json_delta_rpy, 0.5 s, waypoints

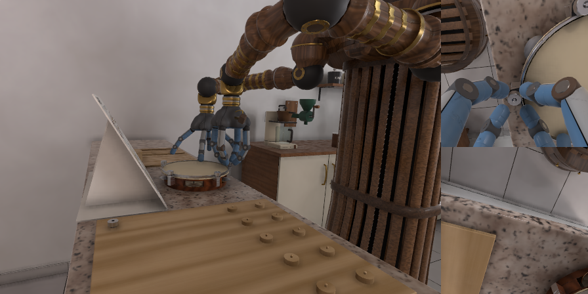R 497 -342 909, 2 3 -100, 45 89 4, 195, tips 0 -137 159, 138 0 162, 0 138 162, -138 0 162. L 490 -129 941, 0 0 -100, 78 62 0, 26, tips 0 23 179, 23 0 179, 0 -23 179, -24 0 179. Base. Camera 864 655 1121, -39 -91 -16, -92 39 3

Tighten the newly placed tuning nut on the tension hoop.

{"right": {"position": {"x": -0.9, "y": -0.9, "z": -3.1}, "rotation": {"roll": -1.9, "pitch": 0.9, "yaw": -0.5}, "thumb": {"thumb_x": 0.0, "thumb_y": -0.6, "thumb_z": 0.0}, "index": {"index_x": 0.3, "index_y": 0.0, "index_z": -0.2}, "middle": {"middle_x": 0.8, "middle_y": -7.0, "middle_z": 4.5}, "ring": {"ring_x": -0.6, "ring_y": 0.0, "ring_z": 0.4}}, "left": {"position": {"x": 0.4, "y": -0.1, "z": 0.4}, "rotation": {"roll": 0.0, "pitch": 0.0, "yaw": 54.0}, "thumb": {"thumb_x": 0.0, "thumb_y": 0.2, "thumb_z": -0.6}, "index": {"index_x": -0.1, "index_y": 0.0, "index_z": 0.3}, "middle": {"middle_x": 0.0, "middle_y": 0.2, "middle_z": 0.0}, "ring": {"ring_x": 0.1, "ring_y": 0.0, "ring_z": 0.0}}, "base": {"forward": -0.6, "left": -0.1, "turn_left": 0.0}}
